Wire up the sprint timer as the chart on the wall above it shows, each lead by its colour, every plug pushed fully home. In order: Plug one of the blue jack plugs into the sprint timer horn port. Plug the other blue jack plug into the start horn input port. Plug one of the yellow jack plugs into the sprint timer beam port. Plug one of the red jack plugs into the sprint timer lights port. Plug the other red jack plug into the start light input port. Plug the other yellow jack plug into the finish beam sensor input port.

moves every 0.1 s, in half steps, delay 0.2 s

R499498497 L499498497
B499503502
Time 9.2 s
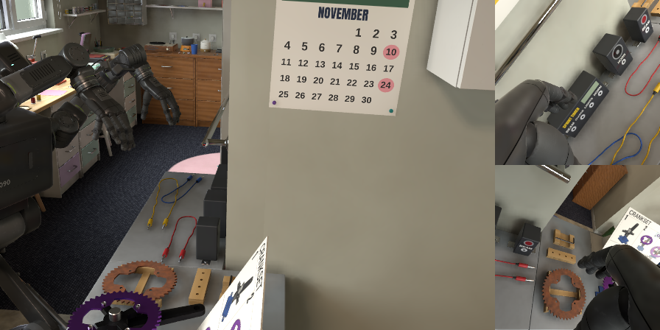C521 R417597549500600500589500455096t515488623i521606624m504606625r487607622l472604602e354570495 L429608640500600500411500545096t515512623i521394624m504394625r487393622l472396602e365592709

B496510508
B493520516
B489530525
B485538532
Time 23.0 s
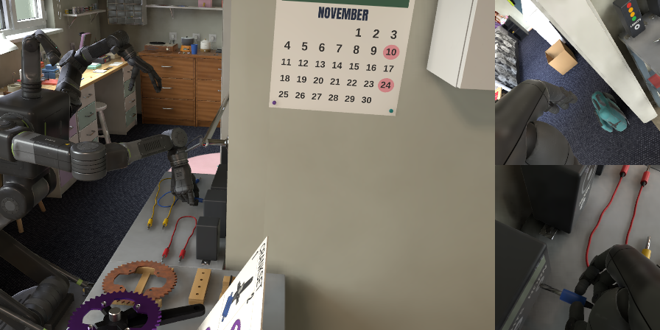C521 R465672617537588531497535406002t516534607i518558609m506545563r490543556l478542551e392622572 L396608751500600500400500508096t515512623i521394624m504394625r487393622l472396602e310592790

hold
hold
hold
R496498500
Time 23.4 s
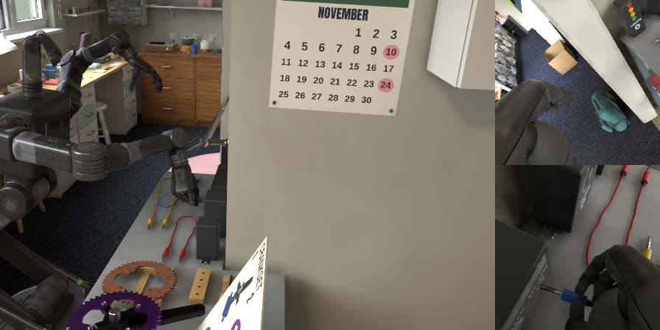C521 R465672617537588531497534406001t516535606i518558609m506545563r490543556l478542551e392622572 L396609751500600500400500508096t515512623i521394624m504394625r487393622l472396602e310592790

R491498501
R489498500t503518488i504482487
R488498497
R488498497
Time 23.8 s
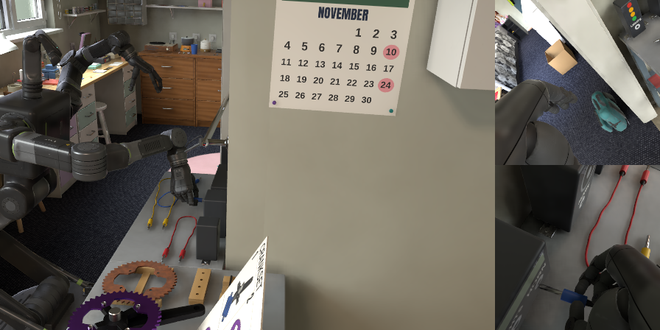C521 R464672618537588531497534406001t516535606i518558609m506545563r490543556l478542551e392622571 L396609751500600500400500508096t515512623i521394624m504394625r487393622l472396602e310592790

R490498498
R494498500
hold
hold
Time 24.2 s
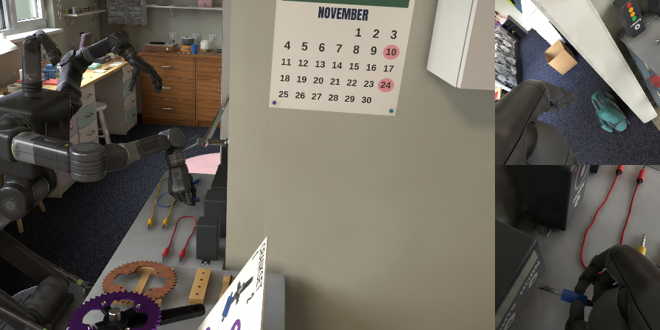C521 R463672618537588531497535406001t517535606i519558609m506545563r490543556l478542551e392622570 L396609751500600500400500508096t515512623i521394624m504394625r487393622l472396602e310592790

hold
R499498497501502498500
R501498498499504497500
R501498498499508497500
R502498501500512496500
R504498502500512496500
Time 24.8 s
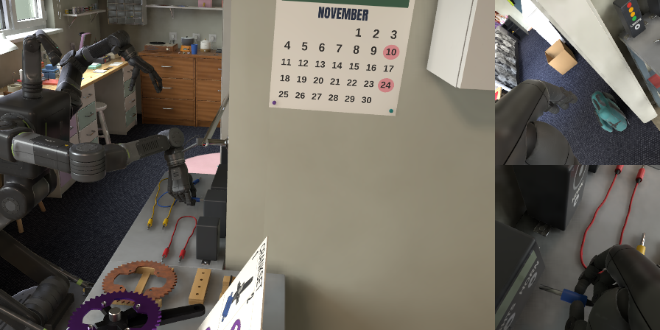C521 R463672618538587530496534406001t517535606i519558609m506545563r490543556l478542551e392622571 L396609751500600500400500508096t515512623i521394624m504394625r487393622l472396602e310592790

R506498500500510496500
R509498499501508498500
R510498497501504498500
R508498497
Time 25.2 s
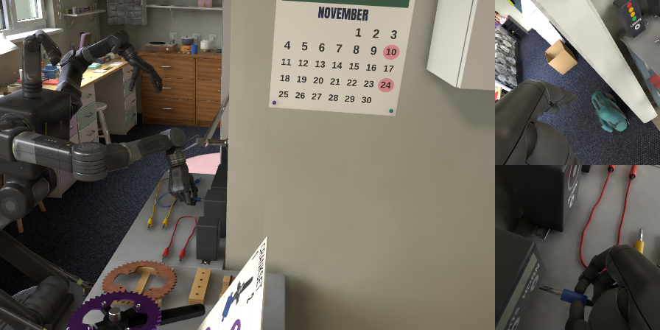C521 R464672618543586527489534407001t517535606i519558609m506545563r490543556l478542551e393622573 L396609751500600500400500508096t515512623i521394624m504394625r487393622l472396602e310592790

R508498497
R510496497t504518489
R509498499
R510498497
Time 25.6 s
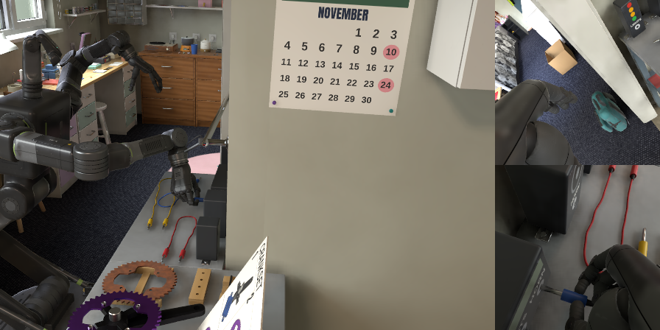C521 R466672618543586527489534407001t516535606i519558609m506545563r490543556l478542551e393622574 L396609751500600500400500508096t515512623i521394624m504394625r487393622l472396602e310592790

R508498497
R508498497
R508498497
R508498497
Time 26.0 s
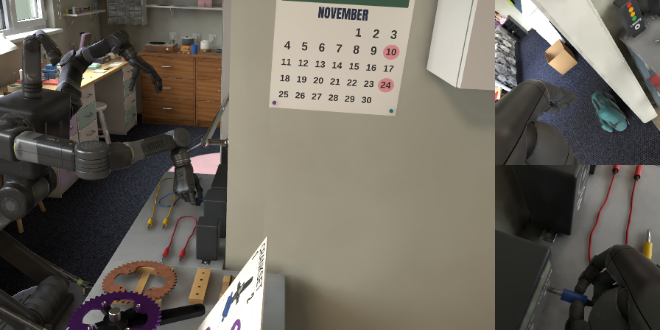C521 R468672618543586527489534407001t517535606i519558609m506545563r490543556l478542551e394622575 L396609751500600500400500508096t515512623i521394624m504394625r487393622l472396602e310592790

hold
hold
R507498499
R509496499
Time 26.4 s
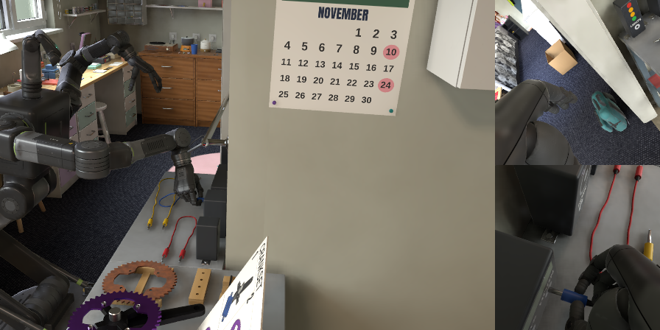C521 R468672618543586526489534407001t516535606i518558609m506545563r490543556l478542551e394622576 L396608751500600500400500508096t515512623i521394624m504394625r487393622l472396602e310592790

R507494499
hold
R504494495
hold
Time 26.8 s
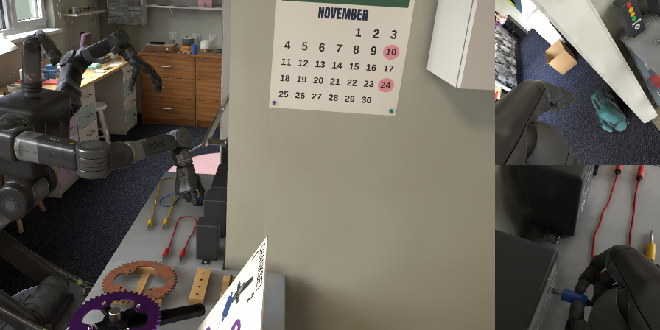C521 R469672618543586526488534407001t517535606i518558609m506545563r490543556l478542551e394622576 L396608751500600500400500508096t515512623i521394624m504394625r487393622l472396602e310592790

R503496493
R503500493
R502502494
R503502497
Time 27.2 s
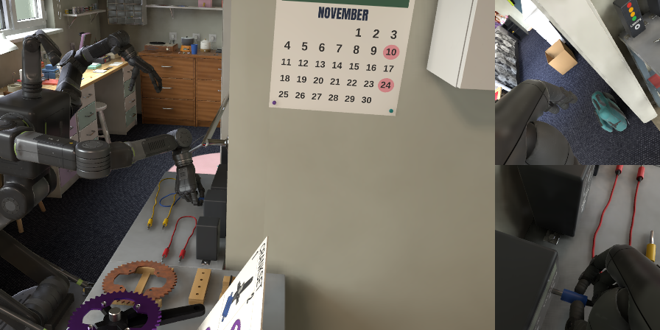C521 R469672617543586527489534407001t516535606i518558609m506545563r490543556l478542551e394622576 L396608751500600500400500508096t515512623i521394624m504394625r487393622l472396602e310592790

R503502499
R502502501
R502500501t505517490i504481486
R501498503
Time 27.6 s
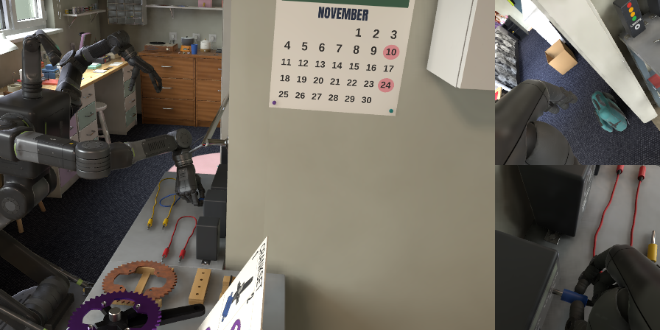C521 R470673617543586527489534407001t516535606i519558609m506545563r490543556l478542551e394622576 L396608751500600500400500508096t515512623i521394624m504394625r487393622l472396602e310592790

R501496503
R501496503
R501494503
R500492500
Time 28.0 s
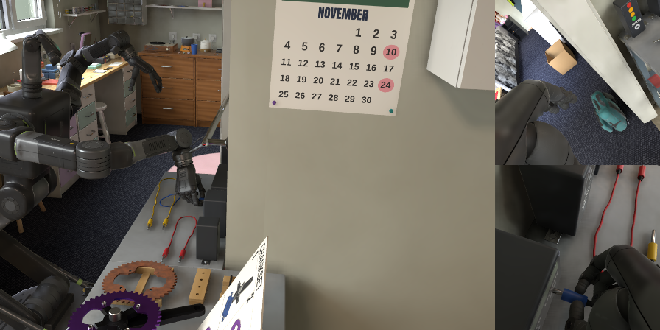C521 R470673618543586526489534407001t517535606i518558609m506545563r490543556l478542551e394622577 L396608751500600500400500508096t515512623i521394624m504394625r487393622l472396602e310592790

R501494498
R502496496
hold
hold
hold
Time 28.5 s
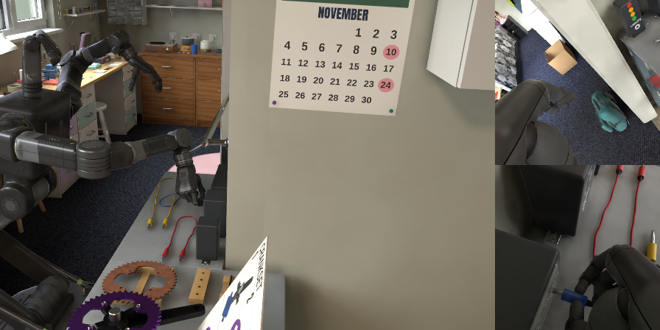C521 R470673618543586526489534407001t517535606i518558609m506545563r490543556l478542551e394622576 L396609751500600500400500508096t515512623i521394624m504394625r487393622l472396602e310592790

R506496496
R512496496
R517496496
R521498496
R523496496
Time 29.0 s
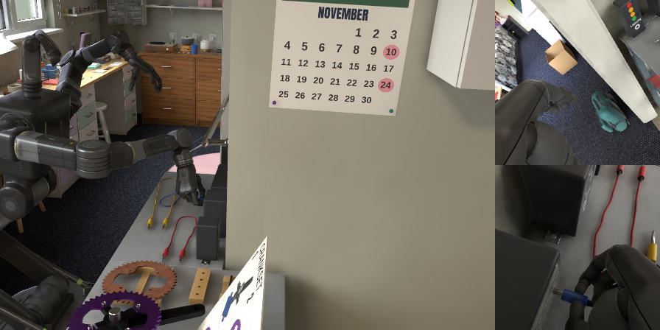C521 R470673618543586527489534407001t516535606i518558609m506545563r490543556l478542551e394622577 L396608751500600500400500508096t515512623i521394624m504394625r487393622l472396602e310592790

R526496495
R528496496
R528496496t504517490i504482487
hold
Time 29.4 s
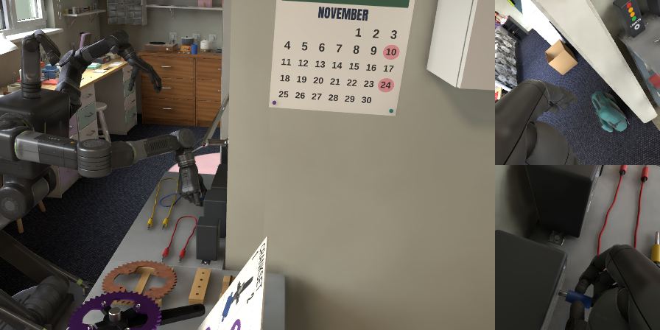C521 R472673617543586526488534407001t516535606i518558609m506545563r490543556l478542551e395622579 L395608751500600500400500508096t515512623i521394624m504394625r487393622l472396602e310592790

hold
hold
hold
hold
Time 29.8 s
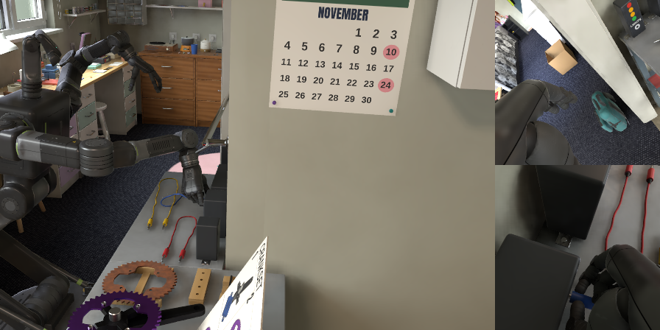C521 R475673617543586526488534407001t516535606i518558609m506545563r490543556l478542551e395622580 L396608751500600500400500508096t515512623i521394624m504394625r487393622l472396602e310592790

R512494496
R517494496
hold
hold
hold
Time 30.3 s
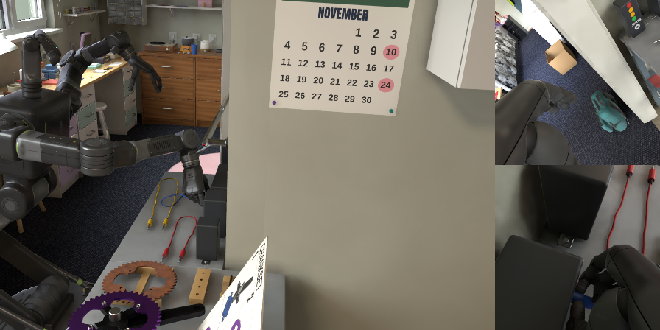C521 R475673617543586526488534407001t515535606i518558609m506545563r490543556l478542551e396622581 L396608751500600500400500508096t515512623i521394624m504394625r487393622l472396602e310592790

R505496498t503513493i503485491
R501498498t501505498i501495497
Rt500499500i500501500
R501498498t500498500
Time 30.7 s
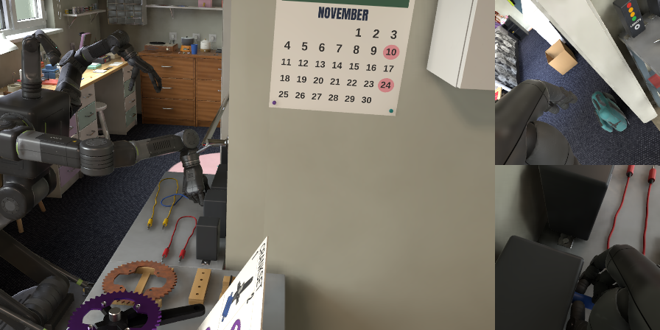C521 R475673617543586526488534407001t515535606i518558609m506545563r490543556l478542551e396622581 L396608751500600500400500508096t515512623i521394624m504394625r487393622l472396602e310592790

R497492497t500497500i500502500
R492486499t500497500i500502500
R479472504498492499500t500497500i499503500
R465462516494480498500t501499500i500504499m500499503r500498502l500499502
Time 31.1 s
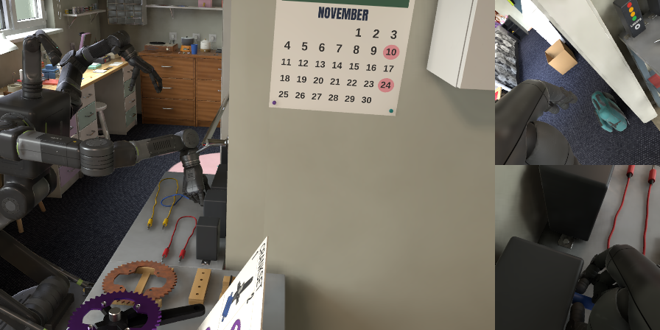C521 R475672617543586526489534407005t515533606i518560609m506545563r490543556l478542551e396622581 L396609751500600500400500508096t515512623i521394624m504394625r487393622l472396602e310592790

R447456535491464494500i500503499m500499504
R433460553489452491500i500501499m500500506r500498503l500499503
R436470571487444490500t501500501m500500506r500499506l501497503
R451480588485440489500i500499500m500500506l501499505
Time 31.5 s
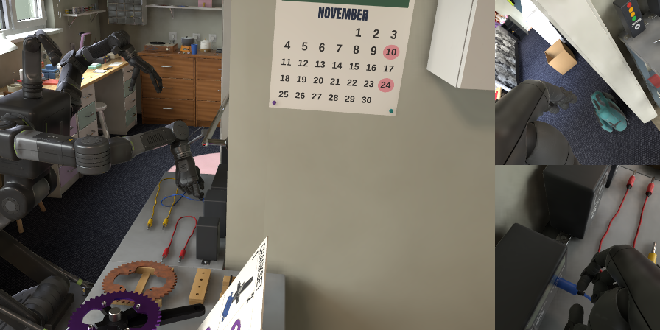C521 R467665622541586530506530405008t516531606i518564608m506544566r490541558l478541552e394618575 L396609751500600500400500508096t515512623i521394624m504394625r487393622l472396602e310592790

R468494604485436489500i500499500m500500505r500499504
R483502612485436489500t501500500m500500502r500500502l500500503
R489508617487436490500m500500502r500500502
R490512615487438490500r500500502l500500502
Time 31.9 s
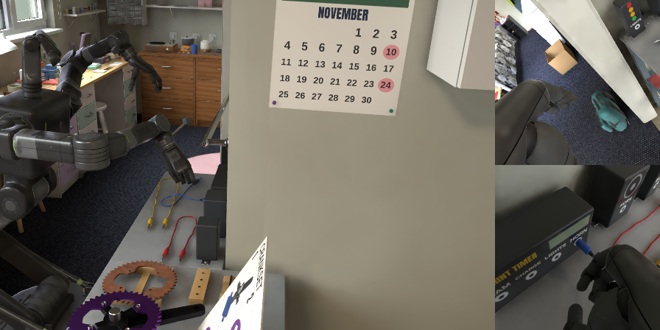C521 R458663644532587537551517416008t517531607i518563608m506544573r490540564l478539558e394615577 L396609751500600500400500508096t515512623i521394624m504394625r487393622l472396602e310592790

R492520600487438490500
R495530582485440489500
R497540550489450491500
R498546525492462493500
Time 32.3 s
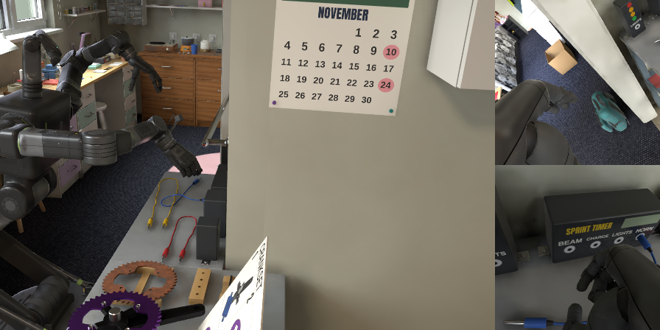C521 R456667665521590539583505444007t517531606i518563608m506543574r490540566l478539559e397616586 L396609751500600500400500508096t515512623i521394624m504394625r487393622l472396602e310592790

R500538504498478495500
R499526497499490497500
R499510497
hold
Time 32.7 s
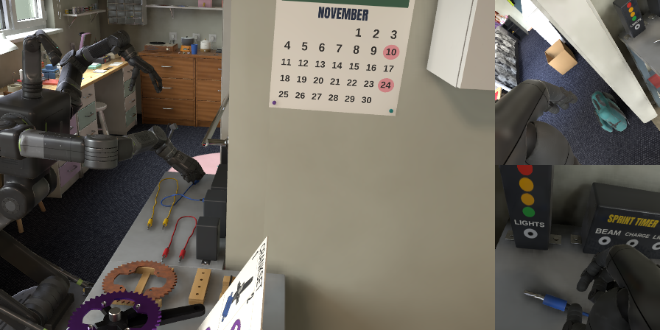C521 R456675668517590539592500461007t517531606i518563608m506543574r490540566l478539559e397620585 L396609751500600500400500508096t515512623i521394624m504394625r487393622l472396602e310592790

R498498499500500500500
hold
R499498497
R501498498
R500500500
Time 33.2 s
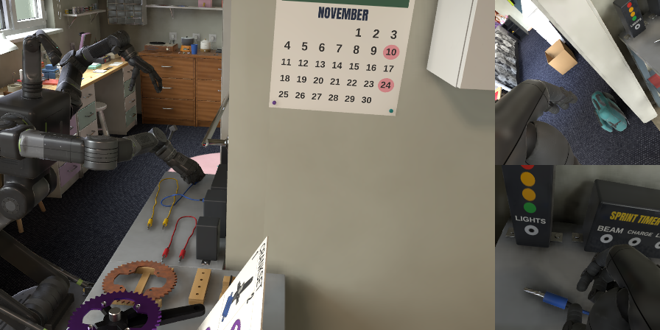C521 R456675668517591539592500461007t517531606i518563608m506543574r490540566l478539559e397620586 L396609751500600500400500508096t515512623i521394624m504394625r487393622l472396602e310592790

R500502504500498500500
R500502506
R501502507500496500500
R501504507
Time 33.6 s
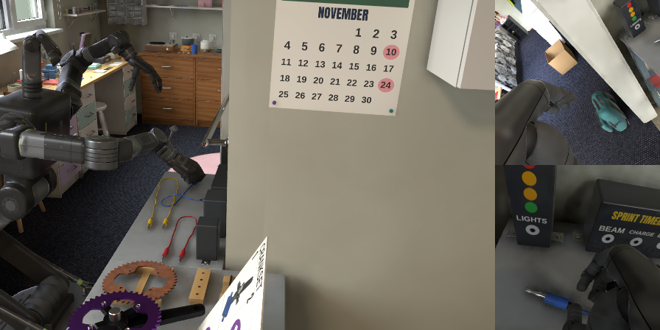C521 R456676669516591539592500462007t517531606i518563608m506543574r490540566l478539559e397621586 L396609751500600500400500508096t515512623i521394624m504394625r487393622l472396602e310592790

R501504507
R501504507500498500500
R502504505
R500506504
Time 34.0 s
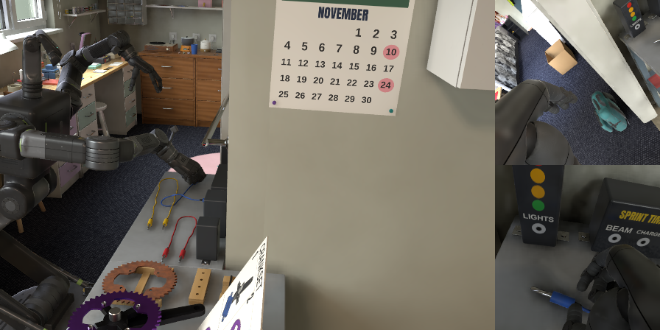C521 R457677671515591539593500463007t517531606i518563608m506543574r490540566l478539559e397621588 L396609751500600500400500508096t515512623i521394624m504394625r487393622l472396602e310592790

R500506504
R500508504
R499508502
R500508500
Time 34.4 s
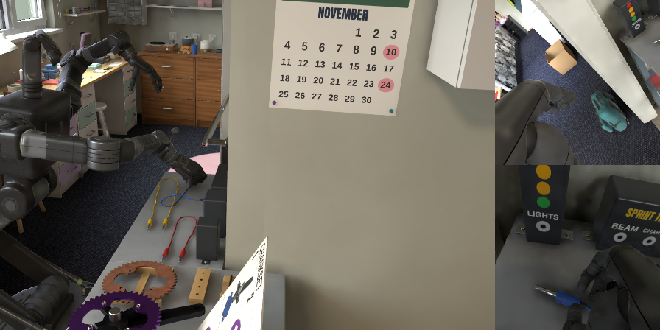C521 R457678672515591539593500464007t517531606i518563608m506543574r490540566l478539559e397622589 L396609751500600500400500508096t515512623i521394624m504394625r487393622l472396602e310592790

R500508500
R498508499
R498508499
R499508497
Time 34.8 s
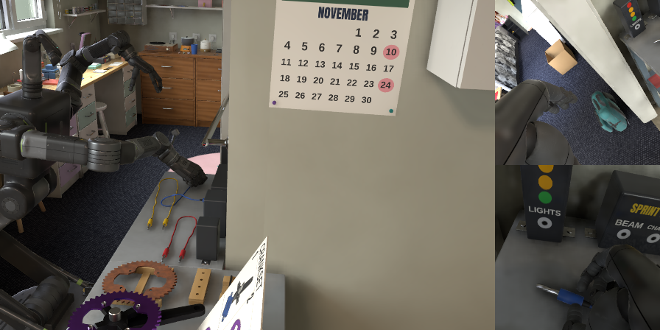C521 R457681673515591539593500464007t517531606i518563608m506543574r490540566l478539559e397623590 L396609751500600500400500508096t515512623i521394624m504394625r487393622l472396602e310592790

R499510497
R499510497
R499498497
hold
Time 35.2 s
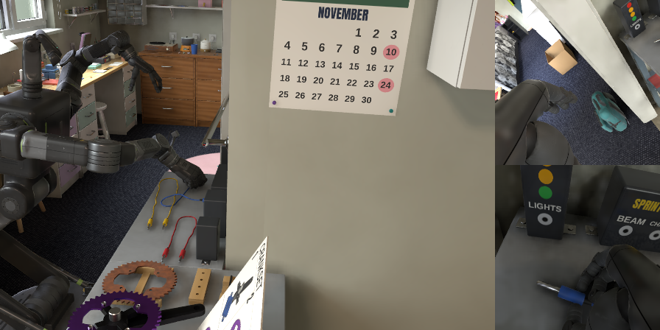C521 R457682673516591539593500464007t518531606i518563608m506543574r490540566l478539559e397624590 L396608751500600500400500508096t515512623i521394624m504394625r487393622l472396602e310592790

hold
hold
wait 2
Rt500505500i501495500
hold
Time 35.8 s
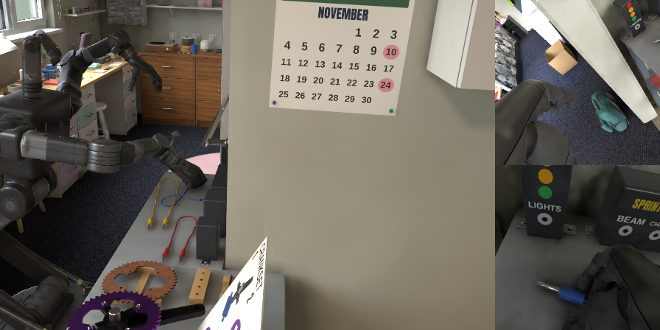C521 R457682672515591539593500464007t518531606i518563608m506543574r490540566l478539559e397624590 L396609751500600500400500508096t515512623i521394624m504394625r487393622l472396602e310592790

Ri501495500
Rt500500499i500498499
Rt501507496i501491495m500500498r500500498l501500498
Rt502514492i503486491m500500497r500500497
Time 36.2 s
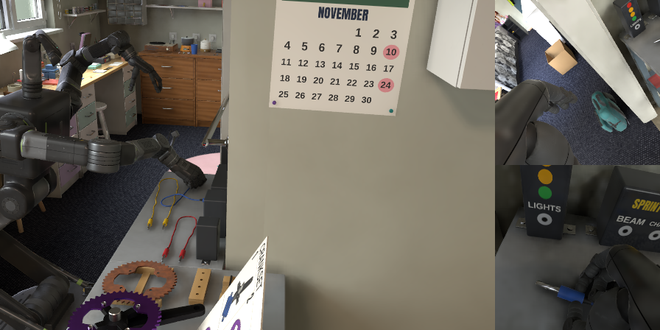C521 R457682672515591539593500464003t518534607i519560609m506544574r490540566l478539559e397624590 L396609751500600500400500508096t515512623i521394624m504394625r487393622l472396602e310592790

R498494499t501513493i502488492m500500497l501500497
R498486499t501509496i502491496m500500497r500500497
R497472490503502499500t500507497i501493497m500500497r500500497l501500498
R496454477504510502500m500500497l501500498
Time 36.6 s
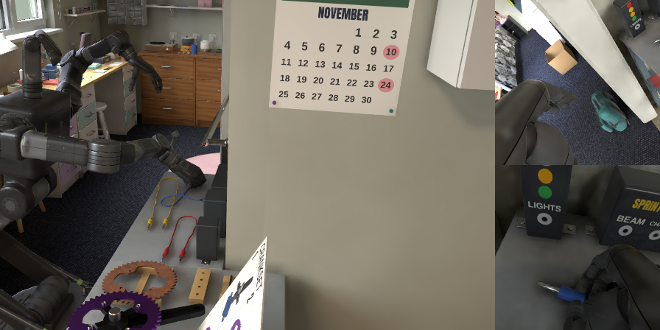C521 R457681672515591539593500464001t518535606i518558607m506544571r490540563l479539557e397624590 L396609751500600500400500508096t515512623i521394624m504394625r487393622l472396602e310592790

R495442455505520504500t501507496m500500497r500500497l500500498
R494438431506532507500
R492450404508540507500t501509496i501492496m500500497r500501497l500500498
R491466384510546508500t501510495i502490495m500500497l500501498
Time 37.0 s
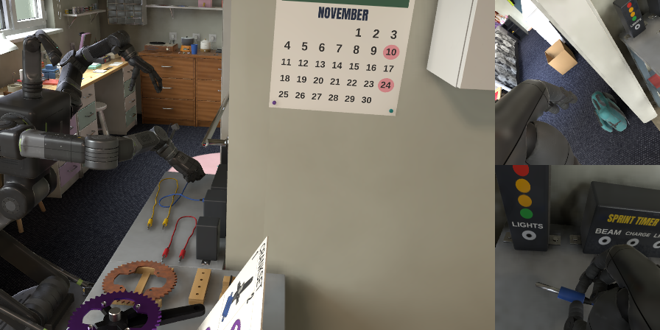C521 R457673667518590540589502455001t517535606i518558607m506544567r490540560l479539554e397620586 L396609751500600500400500508096t515512623i521394624m504394625r487393622l472396602e310592790

R490484375511548509500t501512494i502488494
R491494369511548511500t502514492i503487492m500501498r499501499l500501499
R492498367511548511500t502516491i503486491l500501499
R492500367511548511500t502517490i503484490m500501499r500501499
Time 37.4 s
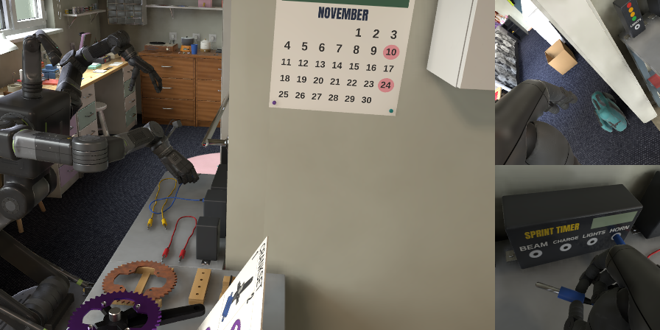C521 R456667644525588540571511430001t517535606i518557607m506544564r490541557l479540552e393617573 L396609751500600500400500508096t515512623i521394624m504394625r487393622l472396602e310592790

R491500369509548510500t502516491i503486491r500501499l500501499
R491500369509548510500t502511494i502489494m500501499r500501499l500501499
R491498369510548508500t501507497i500493497r500501499l500501499
R492500367511548509500r500501499
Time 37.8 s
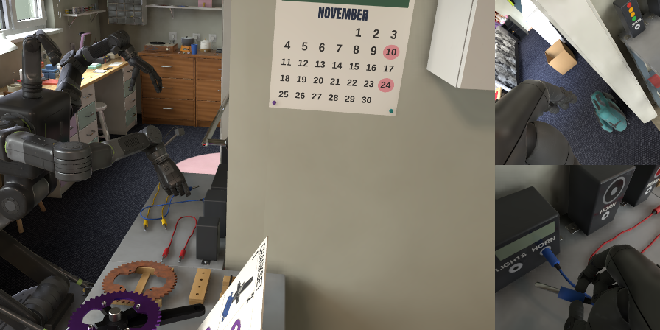C521 R454667618532588536543521412001t517535606i519557607m506545563r490542556l478542551e386617559 L396609751500600500400500508096t515512623i521394624m504394625r487393622l472396602e310592790

R495504379511546511500t501508496
R505510398509546510500
R513518425508542507500
R524526456507534505500
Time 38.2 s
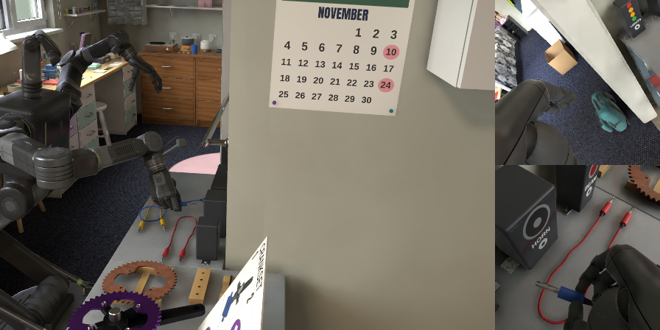C521 R454668590538587531507530405002t518535606i518558608m506546562r490543555l478542551e377618547 L396608751500600500400500508096t515512623i521394624m504394625r487393622l472396602e310592790

R526526478505524504500
R520520493503512503500
R512510498
hold
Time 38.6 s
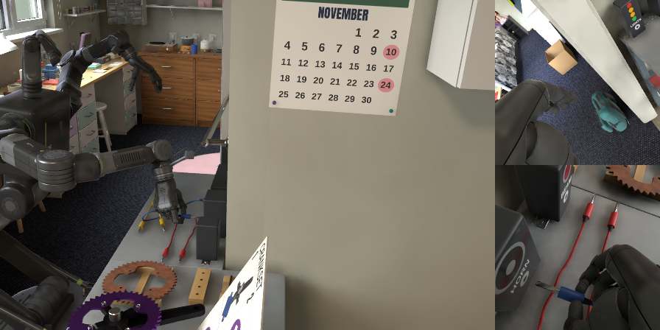C521 R458672584540588527490534406002t518535606i518558608m506546562r490543555l478542551e378620549 L396608751500600500400500508096t515512623i521394624m504394625r487393622l472396602e310592790

hold
hold
hold
hold
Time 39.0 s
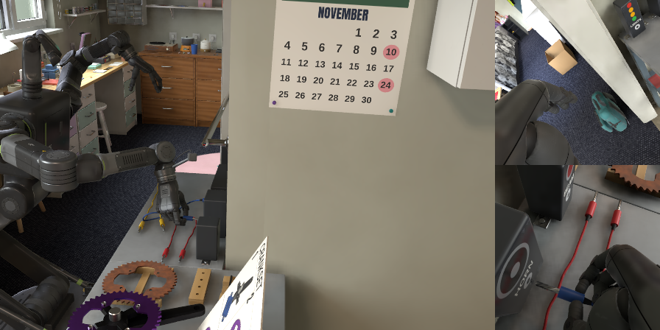C521 R459673585540588527489534407002t518535606i518558608m506546562r490543555l478542551e379621550 L396608751500600500400500508096t515512623i521394624m504394625r487393622l472396602e310592790

hold
hold
hold
hold
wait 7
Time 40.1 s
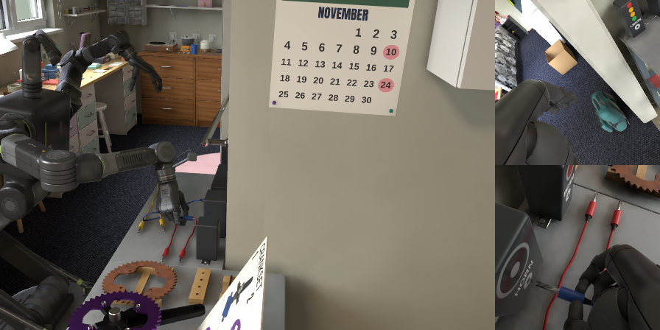C521 R459673584540588527489534407002t518535606i518558608m506546562r490543555l478542551e379621550 L396608751500600500400500508096t515512623i521394624m504394625r487393622l472396602e310592790

hold
hold
hold
hold
hold
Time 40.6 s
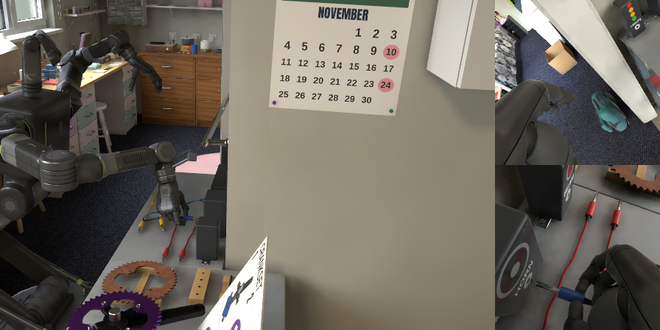C521 R459673585540588527489534407002t518535606i518558608m506546562r490543555l478542551e379621550 L396608751500600500400500508096t515512623i521394624m504394625r487393622l472396602e310592790

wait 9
R501498498500502500500
R503498499
R505500498501504498500
R507500499501504498500
R509500499
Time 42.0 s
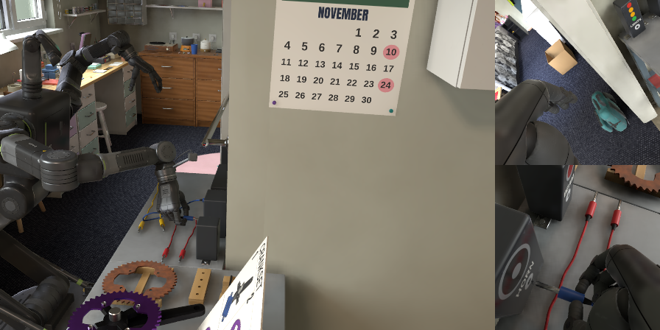C521 R460673585540588527488534407002t518535606i518558608m506546562r490543555l478542551e380621550 L396608751500600500400500508096t515512623i521394624m504394625r487393622l472396602e310592790

R509498499
R510498497
R510498497
R510498497
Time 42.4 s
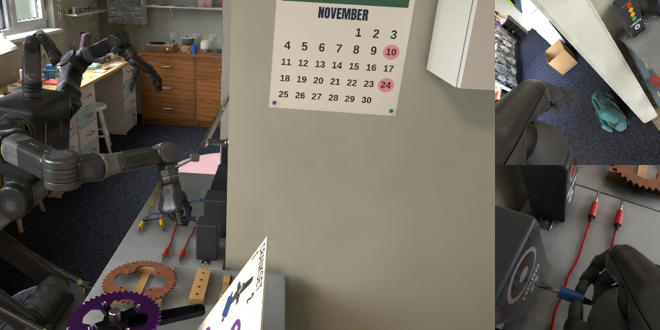C521 R462674584541587526487534407002t518535606i518558608m506546562r490543555l478542551e381621552 L396609751500600500400500508096t515512623i521394624m504394625r487393622l472396602e310592790

R510498497
R510498497
R510498497
R510498497
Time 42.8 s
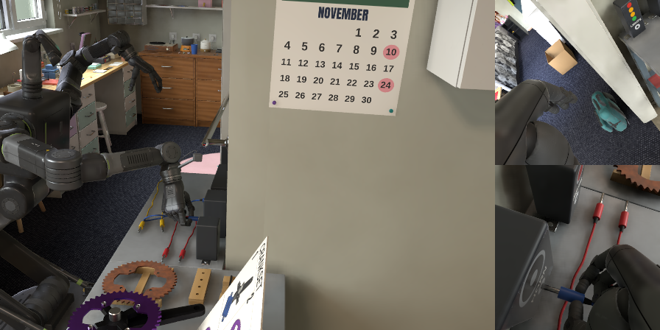C521 R464673584541587526487534407002t518535606i518558608m506546562r490543555l478542551e382621553 L396609751500600500400500508096t515512623i521394624m504394625r487393622l472396602e310592790

R510498497t502509496i502491494
Rt502511495i502489493
Rt503513494i503487492
Rt503515492i503486491
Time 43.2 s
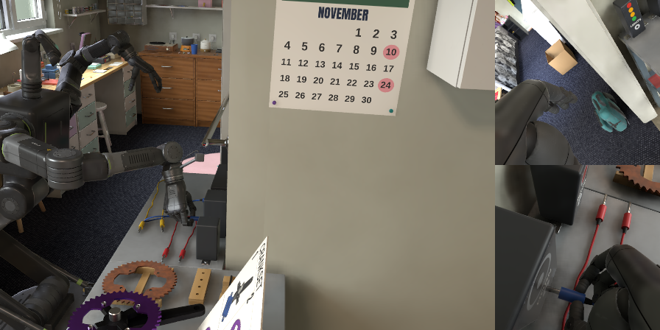C521 R465673584541587526487534407002t517535606i518558608m506546562r490543555l478542551e382621554 L396608751500600500400500508096t515512623i521394624m504394625r487393622l472396602e310592790

Rt503516491i504485491
Rt503517490i504484490
hold
R503498497
R505498498
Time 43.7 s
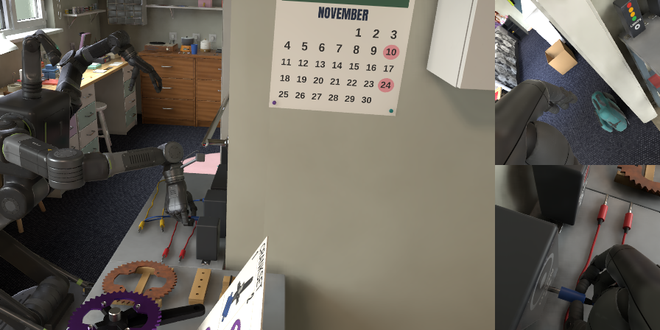C521 R466673584541587526487534407002t517535606i518557607m506546562r490543555l478542551e383621554 L396608751500600500400500508096t515512623i521394624m504394625r487393622l472396602e310592790

R508498497
hold
R505498498
R505500498
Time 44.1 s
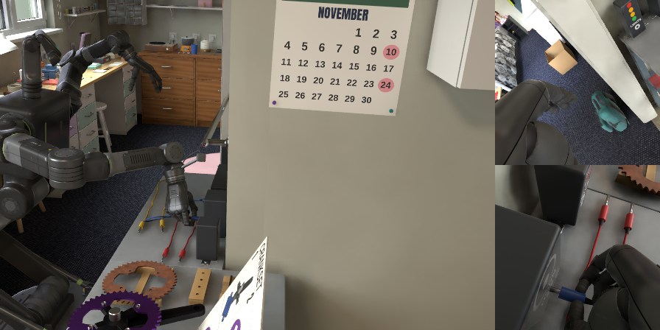C521 R466673584541587526487534407002t517535606i518557607m506546562r490543555l478542551e383621555 L396608751500600500400500508096t515512623i521394624m504394625r487393622l472396602e310592790

R507498499
R510498497
R514498497
R519498497
